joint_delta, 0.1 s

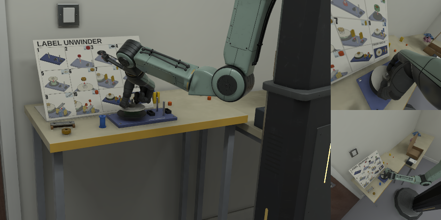R joints -24 2 101 -37 -90 95, 553 76 903, 25 11 -96, 34 -94 -2, 23, tips 22 27 129, 23 85 130, 8 52 86, -14 49 76. Torso joints 771. Base. Camera -688 893 1372, 75 -59 -31, -61 -79 4

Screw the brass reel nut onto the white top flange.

R500501505500496497499t500500500i500501500m500500503r500500503 B500500500
